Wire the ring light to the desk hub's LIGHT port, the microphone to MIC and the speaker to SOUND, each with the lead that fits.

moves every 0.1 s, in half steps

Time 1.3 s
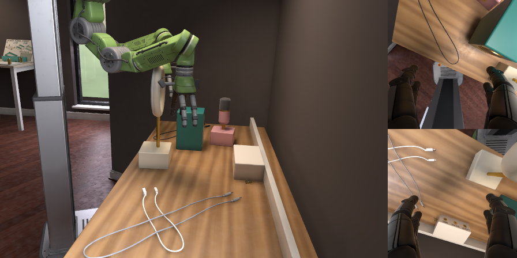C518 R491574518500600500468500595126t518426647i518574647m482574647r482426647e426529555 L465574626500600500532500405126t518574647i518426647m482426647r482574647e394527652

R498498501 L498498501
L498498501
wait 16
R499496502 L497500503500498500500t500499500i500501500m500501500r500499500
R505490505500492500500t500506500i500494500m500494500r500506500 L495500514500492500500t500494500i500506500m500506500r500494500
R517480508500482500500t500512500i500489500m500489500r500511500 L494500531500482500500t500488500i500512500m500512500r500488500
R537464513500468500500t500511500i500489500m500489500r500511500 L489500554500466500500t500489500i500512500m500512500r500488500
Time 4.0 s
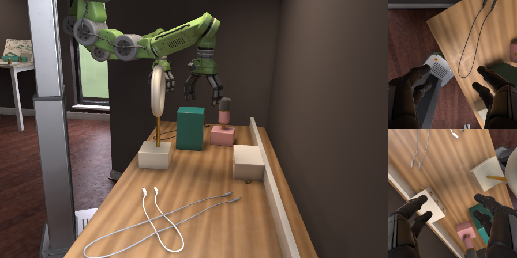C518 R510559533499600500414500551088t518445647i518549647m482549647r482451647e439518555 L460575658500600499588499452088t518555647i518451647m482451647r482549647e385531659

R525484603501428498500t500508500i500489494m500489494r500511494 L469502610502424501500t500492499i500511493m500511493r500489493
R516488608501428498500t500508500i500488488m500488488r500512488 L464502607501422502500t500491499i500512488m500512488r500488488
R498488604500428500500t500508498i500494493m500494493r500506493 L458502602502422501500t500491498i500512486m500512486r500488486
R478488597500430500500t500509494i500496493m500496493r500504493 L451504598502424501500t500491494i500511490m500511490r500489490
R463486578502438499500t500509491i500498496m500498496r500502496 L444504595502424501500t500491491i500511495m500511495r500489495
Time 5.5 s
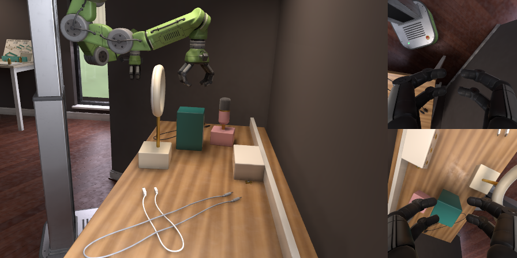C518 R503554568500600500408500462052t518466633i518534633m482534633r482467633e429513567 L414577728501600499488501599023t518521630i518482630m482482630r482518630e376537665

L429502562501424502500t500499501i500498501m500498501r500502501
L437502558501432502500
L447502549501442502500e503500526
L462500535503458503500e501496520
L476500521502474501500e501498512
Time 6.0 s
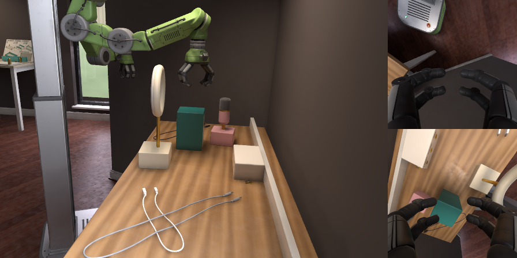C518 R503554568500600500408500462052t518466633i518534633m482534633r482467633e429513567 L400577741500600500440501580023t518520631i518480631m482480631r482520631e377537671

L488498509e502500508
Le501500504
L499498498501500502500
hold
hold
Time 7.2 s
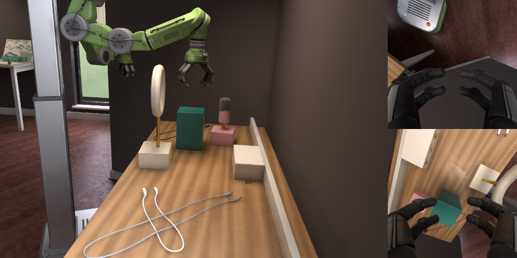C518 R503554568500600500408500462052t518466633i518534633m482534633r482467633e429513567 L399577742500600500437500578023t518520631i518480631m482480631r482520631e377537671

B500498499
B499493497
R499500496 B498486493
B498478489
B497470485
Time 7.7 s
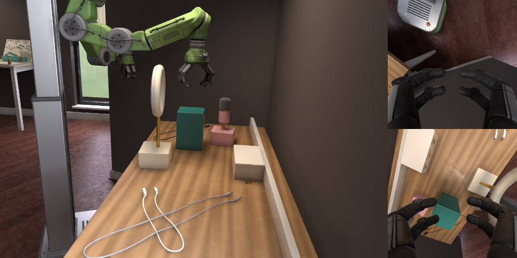C518 R503554561500600499407500464052t518466633i518534633m482534633r482467633e429513560 L402578737500600499439501579023t518520631i518480631m482480631r482520631e379537666

B496463481
B495457478
B494452475
B493447473
B493443471
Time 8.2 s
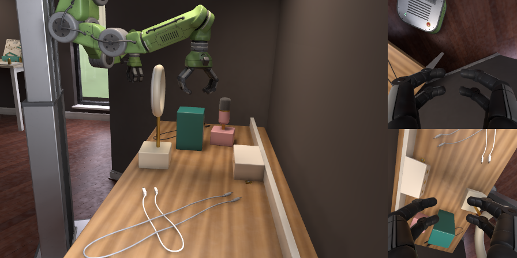C518 R503554525500600500404500472052t518466633i518534633m482534633r482467633e429513531 L418577708500600500446500584023t518520631i518480631m482480631r482520631e389537641

B493440469
B492437468
B492435467
B492435467
B492435466
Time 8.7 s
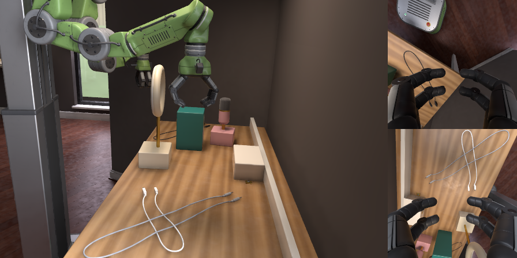C518 R498554475500600500401500484052t518466633i518534633m482534633r482467633e426513491 L437577667500600500457500590023t518520631i518480631m482480631r482520631e399537604

B491436467
B492438468
B493441470
B493444472
B494449474
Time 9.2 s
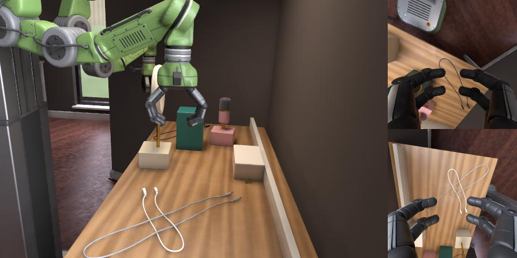C518 R489554431500600500400500494052t518466633i518534633m482534633r482467633e417513452 L448577629500600500467500594023t518520631i518480631m482480631r482520631e404537568

B495455476
B495461480
B496467484
B497474487
B498482490
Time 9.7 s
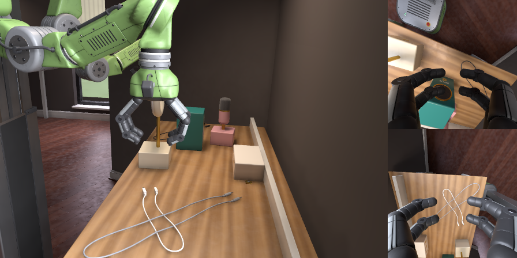C518 R479554400500600500400500502052t518466633i518534633m482534633r482467633e410513429 L454577601500600500474500597023t518520631i518480631m482480631r482520631e405537545

B499489494
hold
hold
hold
hold
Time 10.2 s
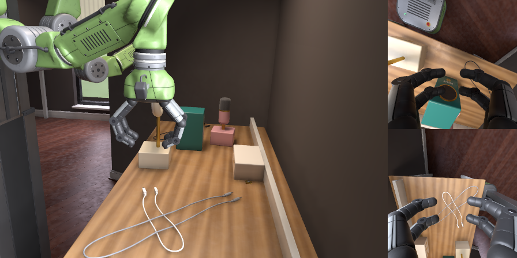C518 R477554396500600500400500504052t518466633i518534633m482534633r482467633e409513426 L455577597500600500476500597023t518520631i518480631m482480631r482520631e405537542

hold
hold
hold
hold
hold
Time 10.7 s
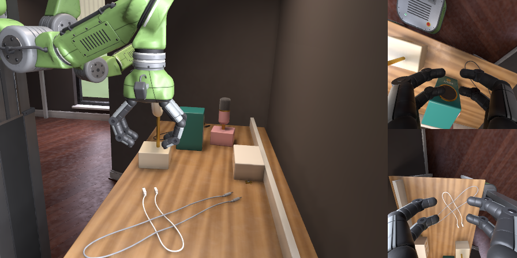C518 R477554396500600500400500504052t518466633i518534633m482534633r482467633e409513426 L455577597500600500476500597023t518520631i518480631m482480631r482520631e405537542

hold
R502496514
R504492530e502506508
R510488553e504506514
R515484575e505498517 L498498499
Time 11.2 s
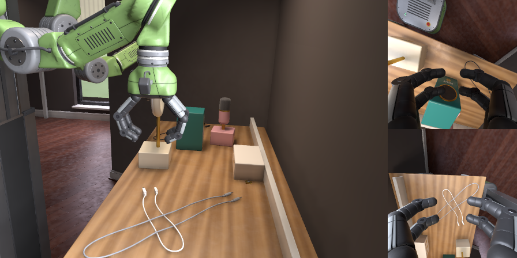C518 R478553402500600500400500504052t518466633i518534633m482534633r482467633e409514427 L455577597500600500476500597023t518520631i518480631m482480631r482520631e405538542

R521480596e508492523
R523478610e513492526
R524476616
R524476616
R522478616
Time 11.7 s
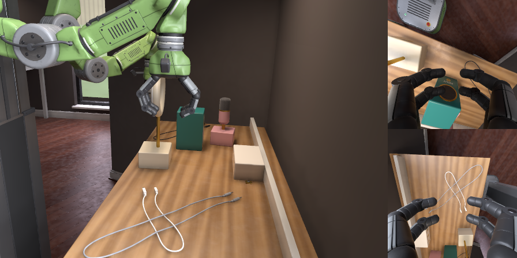C518 R485547432500600499400500504052t518466633i518534633m482534633r482467633e413511434 L455577597500600500476500597023t518520631i518480631m482480631r482520631e405537542

R518476617
R510476615
R501476615
R496476617
R492476618
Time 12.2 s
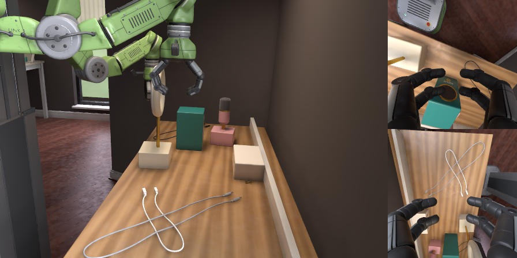C518 R488541464500600499400500504052t518466633i518534633m482534633r482467633e419506444 L455577597500600500476500597023t518520631i518480631m482480631r482520631e405537542

R490476618
R489476617
R487476615
R482476614e516470552
R474476614e510466553 L498498499
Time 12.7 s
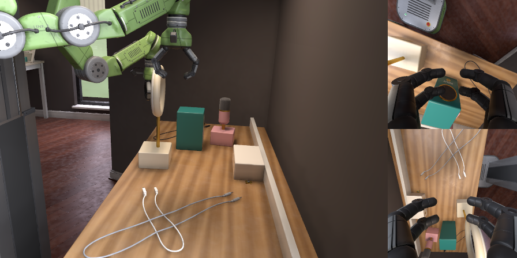C518 R485536493500600499400500504052t518466633i518534633m482534633r482467633e424499458 L455577597500600500475500597023t518520631i518480631m482480631r482520631e405537542

R467476612e506468554
R462478609e502468555
R459476610e501464558
R457476611e502468562
R458476608
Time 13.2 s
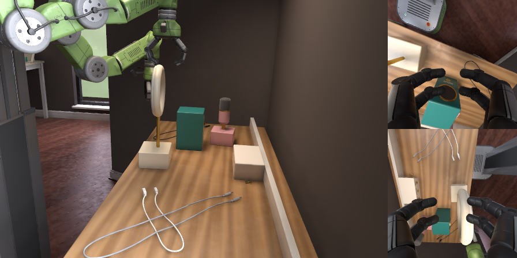C518 R475529528500600499400500504052t518466633i518534633m482534633r482467633e424489475 L455577597500600500475500597023t518520631i518480631m482480631r482520631e405537542

R463478596
R467482581
R477486556
R486490533
R493494512
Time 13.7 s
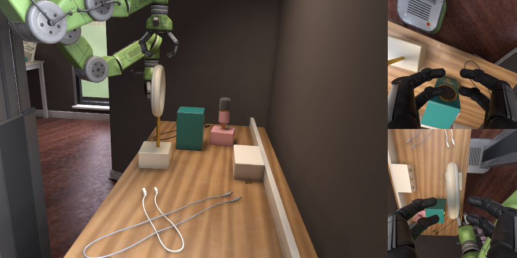C518 R467525548500600499400500504052t518466633i518534633m482534633r482467633e424484488 L455577597500600500476500597023t518520631i518480631m482480631r482520631e405537542

hold
hold
hold
hold
hold
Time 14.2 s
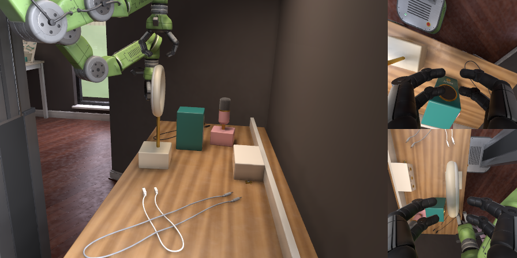C518 R467525548500600500400500504052t518466633i518534633m482534633r482467633e424485488 L455577597500600500476500597023t518520631i518480631m482480631r482520631e405537542

hold
R497500497
hold
hold
hold
R497506497
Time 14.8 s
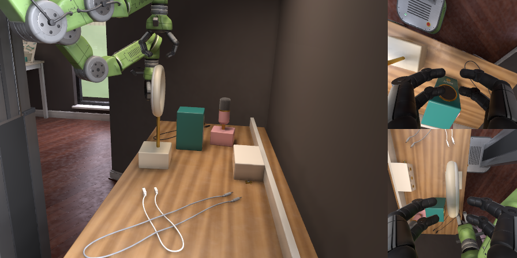C518 R467525548500600500400500504052t518466633i518534633m482534633r482467633e424485488 L455577597500600500476500597023t518520631i518480631m482480631r482520631e405537542

R497516497
R497532497
R498542499
R497550497
R497548497t500503498i500497498m500497498r500503498
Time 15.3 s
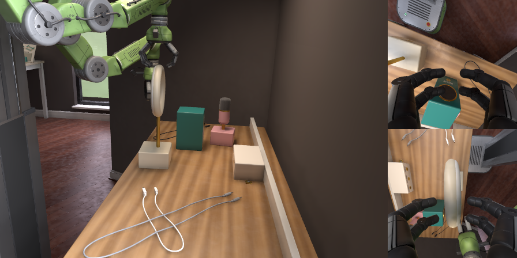C518 R467536548500600500400500504052t518466633i518534633m482534633r482467633e424492487 L455577597500600500476500597023t518520631i518480631m482480631r482520631e405537542

R497540497t500505498i500495498m500495498r500505498
R498528499t500505498
R498514499i500496499m500496499r500504499
Ri500494499m500494499r500505499
Rt500502500r500505500
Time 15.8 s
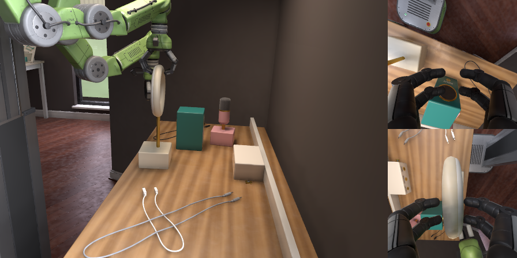C518 R467541548500600500400500504039t518471631i518527631m482527631r482473630e424497487 L455577597500600500476500597023t518520631i518480631m482480631r482520631e405537542

Rt500506500i500495500m500495500r500505500
Ri500495500m500495500r500505500
Ri500495500m500495500r500505500
Rt500502499i500495500m500495500r500505500
Rt500503499i500495500m500495500r500505500
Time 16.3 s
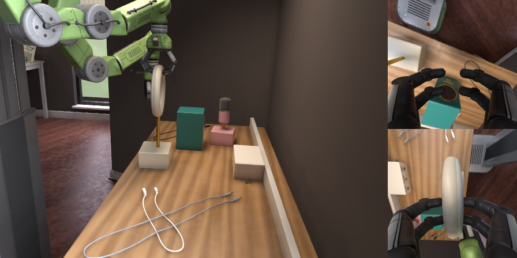C518 R467541548500600500400500504027t518478631i518520631m482520631r482479631e424497487 L455577597500600500476500597023t518520631i518480631m482480631r482520631e405537542

Rt500503500i500499500m500499500r500500499
Rt500504501i500501500m500501500r500499500
Rt500502499i500494497m500494497r500507497
Rt500509494i500482490m500482490r500519490
Rt500516489i500472482m500472482r500528482
Rt500517489i500472481m500472481r500529481
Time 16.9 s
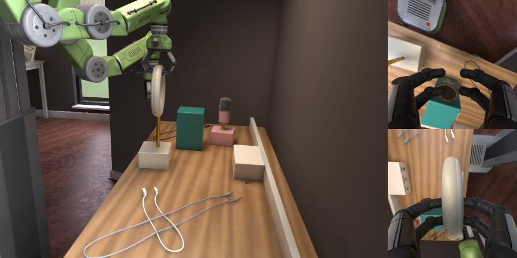C518 R467542548500600500400500504020t518481629i518517629m482517629r482482629e424497486 L455577597500600500476500597023t518520631i518480631m482480631r482520631e405537542

Ri500473482m500473482r500528482
Ri500474483m500474483r500527483
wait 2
R498486499
R498478499
R497464497
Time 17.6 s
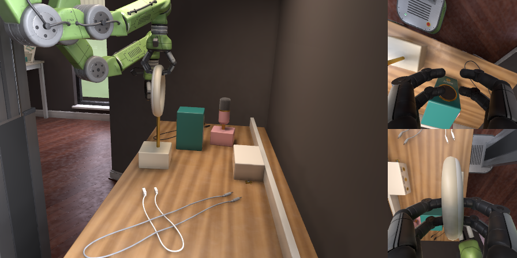C518 R467542548500600500400500504019t518482629i518516629m482516629r482482629e424497486 L455577597500600500476500597023t518520631i518480631m482480631r482520631e405537542

R498450494
R505438480
R514442459
R528458435
R539476413
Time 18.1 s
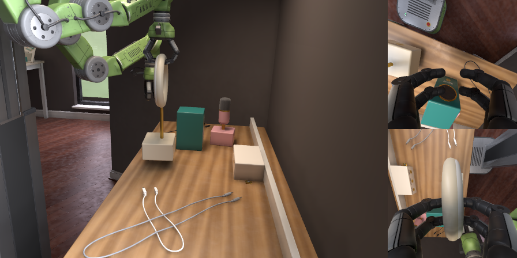C518 R471531540500600501400500504019t518482630i518517630m482516629r482483629e425491482 L455577597500600500475500597023t518520631i518480631m482480631r482520631e405537542

R549486396
R553490387
R553490385
R551490387
R552488389
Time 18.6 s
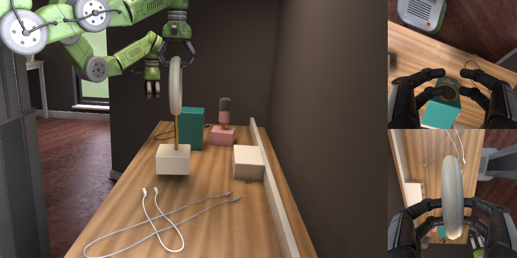C518 R486531511500600501400500504018t518482629i518516630m482517630r482482630e427492466 L455577597500600500476500597023t518520631i518480631m482480631r482520631e405537542

R552488389
R553490387
R553490387
R553490385
R553488387
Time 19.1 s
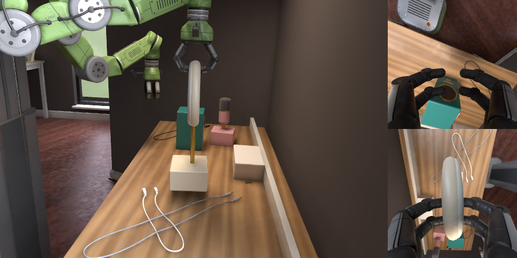C518 R502531481499600501400499504019t518482629i518517630m482517630r482483630e432490453 L455577597500600500475500597023t518520631i518480631m482480631r482520631e405537542

R551488387
R551488387
R552488389
R552488389
R550488390e548496456
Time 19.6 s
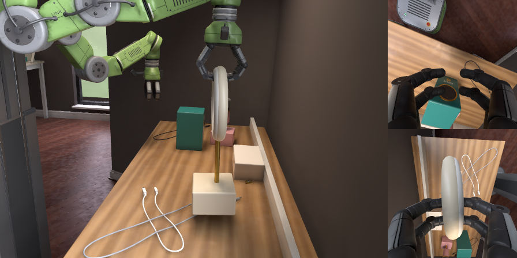C518 R515531453499600500400499504019t518482629i518517630m482517630r482483630e442487442 L455577597500600500476500597023t518520631i518480631m482480631r482520631e405537542

R550488390
R549490394
R544490402
R535500421
R525508444
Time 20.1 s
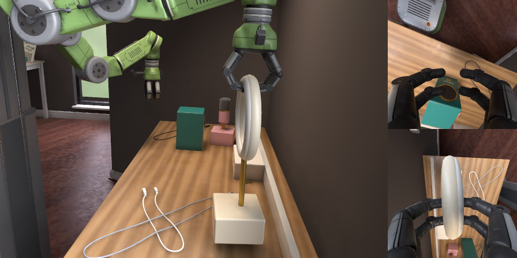C518 R531533423499600500400499504018t518482629i518517630m482517630r482482630e455485429 L455577597500600500476500597023t518520631i518480631m482480631r482520631e405538542

R511516472
R500520494t500515491i500474481m500473480r500527482
R495520503499498498500
R493518506
R495510505
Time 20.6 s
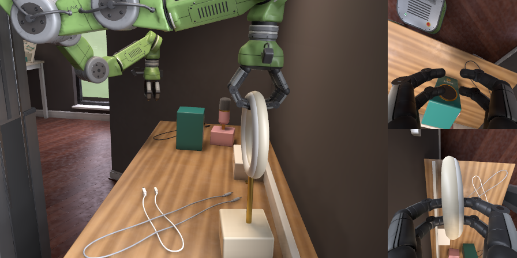C518 R533540419499600500400499503019t518482629i518517630m482517630r482483629e456489428 L455577597500600500476500597023t518520631i518480631m482480631r482520631e405538542

R497506503
R496506499
R494510500
R493512498i500475483m500474483
R491512498
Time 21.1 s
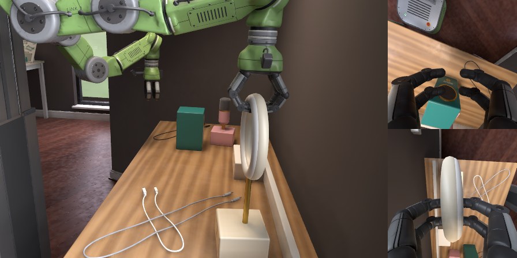C518 R533543420500600500400500503016t518482629i518515628m482515628r482484629e456491428 L455577597500600500475500597023t518520631i518480631m482480631r482520631e405538542

Rt500514493i500481490m500481489r500522485
Rt500513494i500484492m500481489r500520488
Ri500483491m500480488r500521487
Rt500515492i500481488m500478486r500523485
R494490502t500516490i500479485m500477483r500524483
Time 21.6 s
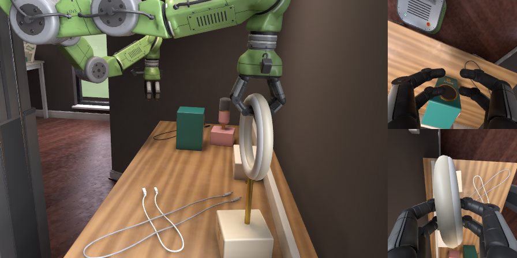C518 R533545419500600500400500503000t518492628i518503627m482505627r482494628e456492428 L455577597500600500476500597023t518520631i518480631m482480631r482520631e405538542

R496494501t500500503i500502504m500501503r500500503
Rt500503502i500501503m500499502r500502502
R496500501t500502499i500498500m500497499r500504499
R494504502t500512492i500485491m500485490r500517489
Rt500518485i500476480m500475480r500526478
